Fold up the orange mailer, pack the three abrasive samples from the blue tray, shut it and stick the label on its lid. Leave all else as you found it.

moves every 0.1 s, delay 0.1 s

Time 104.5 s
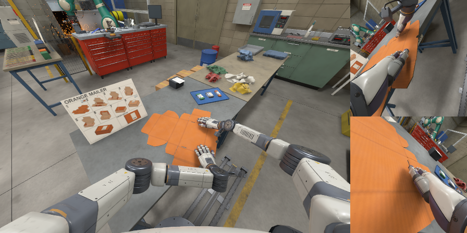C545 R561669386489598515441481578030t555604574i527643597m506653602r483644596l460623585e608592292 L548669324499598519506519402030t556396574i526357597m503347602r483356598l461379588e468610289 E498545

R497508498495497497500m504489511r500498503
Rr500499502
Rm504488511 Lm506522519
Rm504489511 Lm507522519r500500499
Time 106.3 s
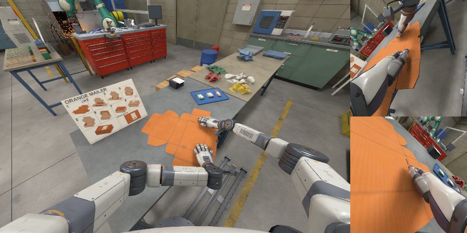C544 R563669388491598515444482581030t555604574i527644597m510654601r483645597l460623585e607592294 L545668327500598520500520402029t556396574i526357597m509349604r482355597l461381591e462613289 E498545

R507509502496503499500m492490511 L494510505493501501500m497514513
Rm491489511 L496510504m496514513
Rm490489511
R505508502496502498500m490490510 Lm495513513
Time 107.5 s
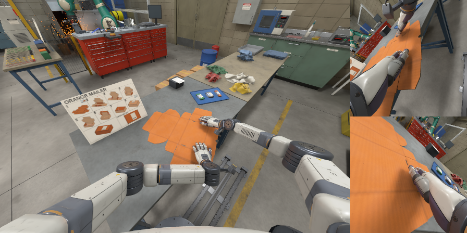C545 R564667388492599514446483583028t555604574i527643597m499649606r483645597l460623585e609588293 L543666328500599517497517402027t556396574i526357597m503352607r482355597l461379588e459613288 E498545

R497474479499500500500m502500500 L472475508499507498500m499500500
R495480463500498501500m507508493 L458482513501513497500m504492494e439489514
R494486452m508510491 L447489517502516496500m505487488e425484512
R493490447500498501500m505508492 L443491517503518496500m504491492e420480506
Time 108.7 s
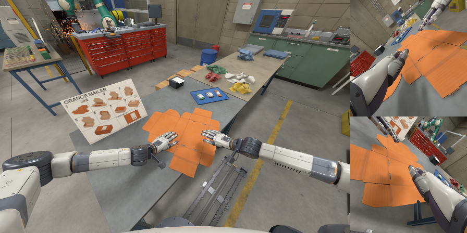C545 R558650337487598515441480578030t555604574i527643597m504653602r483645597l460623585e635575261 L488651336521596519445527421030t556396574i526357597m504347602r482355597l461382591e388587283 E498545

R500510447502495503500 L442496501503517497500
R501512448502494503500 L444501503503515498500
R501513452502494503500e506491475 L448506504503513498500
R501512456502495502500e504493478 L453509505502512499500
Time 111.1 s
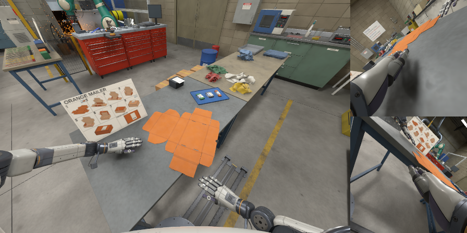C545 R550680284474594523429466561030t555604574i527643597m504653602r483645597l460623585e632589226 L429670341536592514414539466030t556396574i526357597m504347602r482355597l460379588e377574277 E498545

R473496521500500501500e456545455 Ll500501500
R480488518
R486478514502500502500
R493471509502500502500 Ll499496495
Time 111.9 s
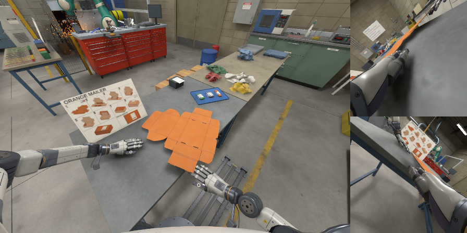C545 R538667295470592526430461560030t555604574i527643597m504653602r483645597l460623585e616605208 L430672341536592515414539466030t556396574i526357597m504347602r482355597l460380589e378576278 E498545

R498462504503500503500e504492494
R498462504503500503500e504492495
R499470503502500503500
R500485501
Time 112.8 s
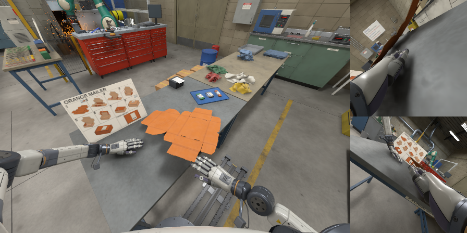C545 R537648297466589529432455558030t555604574i527643597m504653602r482645597l460623585e618601205 L430672342536592515414539466030t556396574i526357597m504347602r482355597l460379588e378576278 E498545

L528500514
L537500519
R500500501 L538500519
L538499519
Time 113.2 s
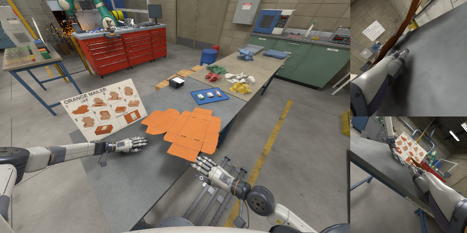C545 R537648297466589529432455558030t555604574i527643597m504653602r482645597l460623585e618601205 L439672346536592514414539466030t556396574i526357597m504347602r482355597l461380588e382578283 E498545

L537499519
L537500519
Rr501500500 L537501519
L538500518
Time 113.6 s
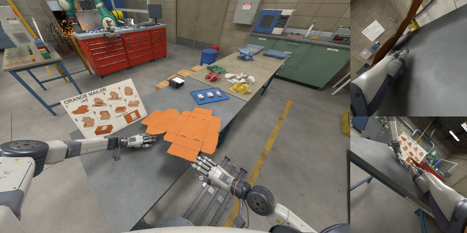C545 R537648297466589529432455558030t555604574i527643597m504653602r482645597l460623585e618601205 L452672353536592514414539466030t556396574i526357597m504347602r482355597l461380588e390580290 E498545

R500502499 L536500518
R502516497499500498500 L524500511
R503531494498500497500r500501499
R504540492497500496500e496506502
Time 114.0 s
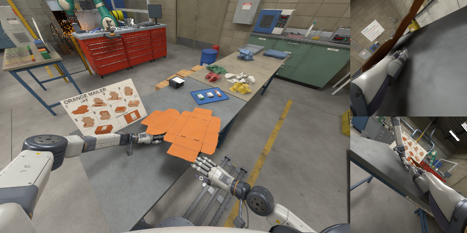C545 R537650296466590529432456558030t555604574i527643597m504653602r483645598l460623585e618601205 L467672360536592514414539466030t556396574i526357597m504347602r482355597l461380588e399583296 E498545

R504541491496500495500e497506503 Le501497502
R507539490496500495500 L500500500500501500500
R511534488496500496500r500499501
R521522482
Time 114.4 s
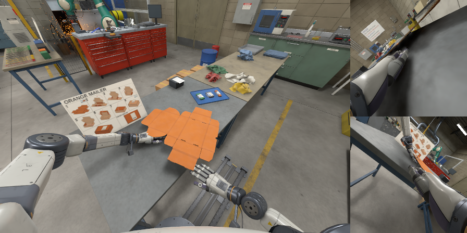C545 R539665293472593524430463560030t555604574i527643597m504653602r483646597l460623585e617603206 L468672360536592514414539466030t556396574i526357597m504347602r482355597l461379588e400582297 E498545

R529509476e541456520
R532495474
R530485476e545436542
R520471485e527448519
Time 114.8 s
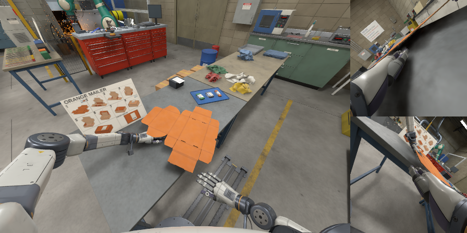C545 R547671286473594523429465561030t555604574i527643597m504653602r483644598l460623585e630588214 L468672360536592514414539466030t556396574i526357597m504347602r482355597l461379588e400582297 E498545

R509462493e513461498
R502465498e508471498 L499499499
R500476499500500499500e507478507
R500484500e507481515
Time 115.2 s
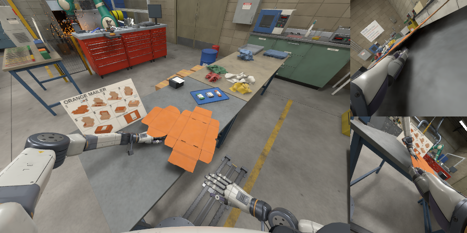C545 R554659280473594523429465561030t555604574i527643597m504653602r483644598l460623585e638571219 L468672360536592514414539466030t556396574i526357597m504347602r482355597l461379588e400582297 E498545

R501486501e507480519
R500486501
R499486500e507474542
R499486499
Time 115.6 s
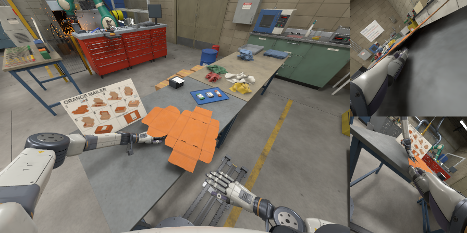C545 R554652280474594523429466561030t555604574i527643597m504653602r483644598l460623585e641563226 L467673360536592514414539466030t556396574i526357597m504347602r482355597l461379588e400582297 E498545

R500490500
hold
hold
hold
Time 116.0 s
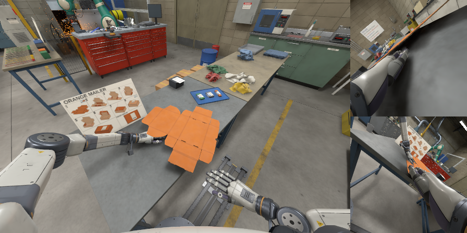C545 R554648280474594522429466561030t555604574i527643597m504653602r483644598l460623585e642552247 L467673360536592514414539466030t556396574i526357597m504347602r482355597l461379588e400582296 E498545

Ll500501500
hold
hold
R500501502 L499501501l499496495
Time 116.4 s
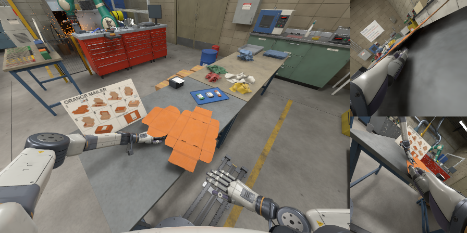C545 R554648280474594523429466561030t555604574i527643597m504653602r483644598l460623585e642552248 L467672360536592514414539466030t556396574i526357597m504347602r482355597l461381590e400582297 E498545

L499500501
hold
hold
hold
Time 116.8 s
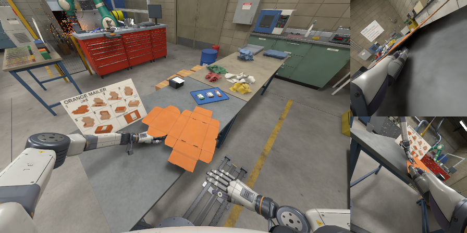C545 R554648281474594523429466561030t555604574i527643597m504653602r483644598l460623585e642553246 L467672361536592514414539466030t556396574i526357597m504347602r482355597l461380588e400582297 E498545

R500502512e501515468
R500503524500501500500e500528453
R499503531
R497503531
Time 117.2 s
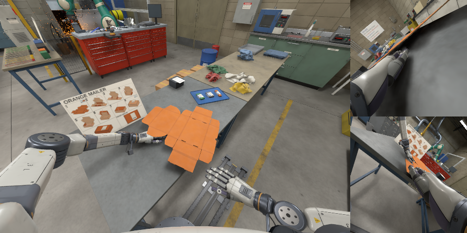C545 R555649285475594523429466562030t555604574i527643597m504653602r483644598l460623585e642558236 L467672360536592514414539466030t556396574i526357597m504347602r482355597l461379588e400582297 E498545

R497504533
R497503534500501500500
R498503533
R498503533
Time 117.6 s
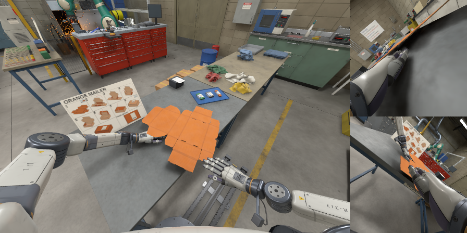C545 R554650297475594522429466562030t555604574i527643597m504653602r483644598l460623585e641566236 L467672360536592514414539466030t556396574i526357597m504347602r482355597l461379588e400581297 E498545

R498504536
R498504538500501500500e494514523
R498504541e493514524
R497505545500502500500e492513529
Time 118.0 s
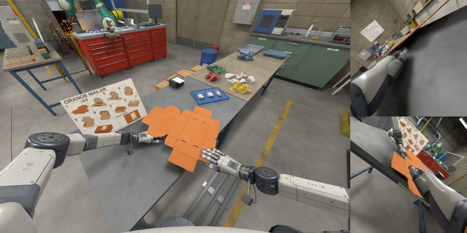C545 R553651309475594523430466563030t555604574i527643597m504653602r483644598l460623585e639571246 L467672361536592514414539466030t556396574i526357597m504347602r482355597l461379588e400582297 E498545

R497505550
R497506555501502500500
R498507558
R497509556
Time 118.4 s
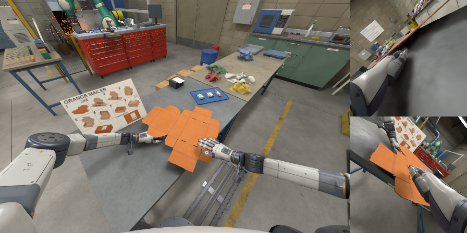C545 R552654330475594523431466564030t555604574i527643597m504653602r483644598l460623585e635576259 L467672360536592514414539466030t556396574i526357597m504347602r482355597l461379588e400582297 E498545

R498511551500501500500
R499519535
R499527519
R500530506501501500500 Ll500501500
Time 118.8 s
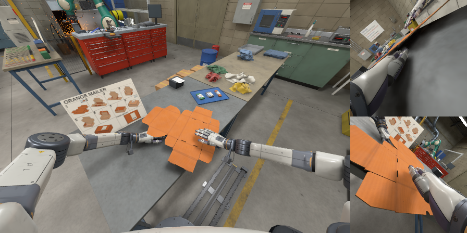C545 R551658348475594523432466565030t555604574i527643597m504653602r483644598l460623585e628577275 L467672360536592514414539466030t556396574i526357597m504347602r482355597l461379588e400582297 E498545

R500526502
R500522500
R500519500 Ll499496495
R500519500
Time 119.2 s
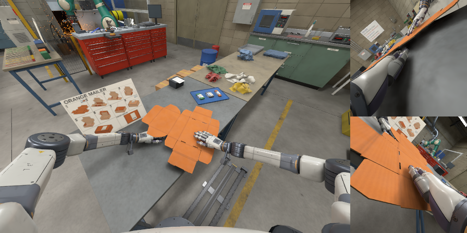C545 R551670352475594524433465565030t555604574i527644597m504654601r483644598l460623585e624586276 L467672360536592514414539466030t556396574i526357597m504347602r482355597l461382591e400582297 E498545

R501518500 L501498501m500500501
R501514499m500497504 L503489505499499503500
Rr499498503 L505478510498498506500i501499499m501499500
Rt499500500r499497504l500499501 L507471512497500507500
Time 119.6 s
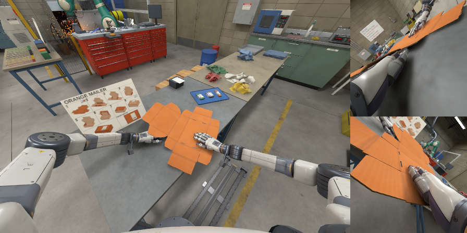C545 R551674352474593526433463564033t555604574i527646593m504657597r483647594l460623584e622591275 L467671361534593514414537466029t556396574i526358598m504347602r482355597l461380588e400580298 E498545

Ri500495506r500496505 L510470509497503507500m500499498
Ri500494507m501493509r500497504 L512470506497507506500i500497497m500498497
R501509497t501500501i500493508m501492510r500496504 L514470503498510506500i499497496m500498497
R501509497i501494507m501491510r500496505 L517472502498513506500i499497497m500499498
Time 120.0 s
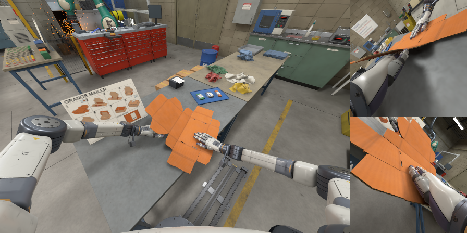C545 R551674353473592527434462565033t555604574i526647593m504657597r482648594l460623585e622591274 L470661364526596510410528468028t556396574i527359600m504348604r482355597l461379588e402567304 E498545

Ri501493508m502491510 L521475502498515506500i500496495e522476515
Ri501493508m502490510r500494507 L524479502498516506500i501494493m500498497e525483514
Ri500493508m501491510r500495506 L527483501498516507500e528486513
Ri500493508m501491510r500495505 L530489498498514509500i502493491m500497496e530487512
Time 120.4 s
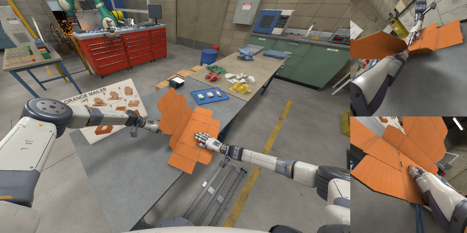C545 R551674352473592527434461564031t556604575i527645595m504655600r482646596l460623585e622592273 L476651364519598504403519485026t556397574i525361603m505349606r482355597l461379588e410557310 E498545

Rr500495505 L532494495499511510500i503494492e529491511
Ri500493507r500495505 L532501492499507511500i503495492e528492509
Rm501491509r500495505 L530506490499503511500i503495492e528492508
Rm501491509r500495505 L527513487500500510500e526494507
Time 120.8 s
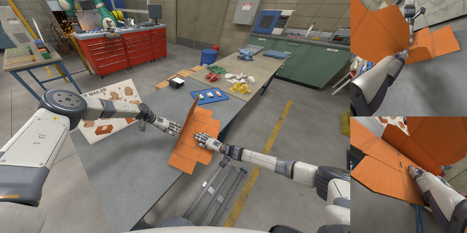C545 R551674353473592528434461564030t556604575i527644597m504654601r482645597l460623585e622592274 L487649363506600500400506499028t556397574i526357598m504350606r482355597l461379588e421553314 E498545

L523515487500498508500i500497495e523495505
Ri500494507r500495505 L515512491500498506500i499499498m501497496
L504505497500498502500i499499499m502497496
L489500502500496497500
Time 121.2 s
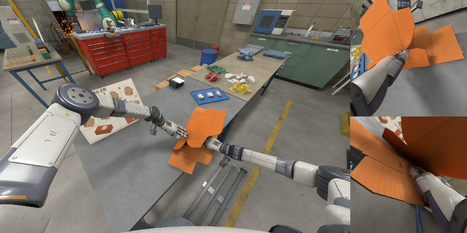C545 R551674353473592528434461564029t556604575i527643597m504653602r482644598l460623585e622592274 L495652358496600501400496497030t556397574i527355596m503348605r482355597l460379588e429551316 E498545

Ri500494506r501496505 L475496505500491493500m502497495
L465500506501487490500m502497495
L464509505501485490500m501497495
R500510497495500496500i500494506 L467521504501485492500i500501501m500496495
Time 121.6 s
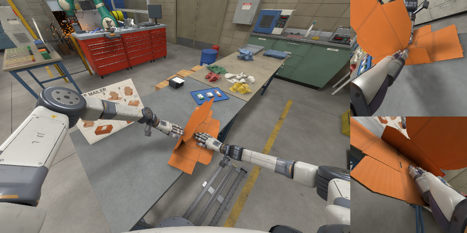C545 R551674353472592528434461564030t556604575i527643597m504653602r483645598l460623585e622592273 L487651359505600501401505486031t556397574i527354594m505348604r482355597l460379588e417553313 E498545

Rm501492509 L470528502501485495500m499498497l500501500
L476528493500486498500i499505507
Rr501496504 L483523483500486501500m499498497
Ri500495505 L490516472499486503500m500498497l499496495
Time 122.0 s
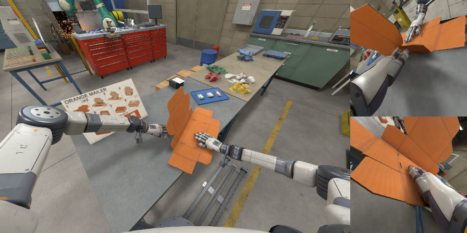C544 R551674353473592527434461564030t556604575i527643597m504654602r482644598l460623585e622591274 L476658360515599505407516467034t556397574i527347582m505348604r482355597l461381590e403563306 E498545

L493511464499486503500i503510515
Ri500495505 L494503464499486503500i502508509
Rr500496504 L493501466499487502500i500503503m500496495
Rm501491508 L496500479500492501500i501500500m500496495
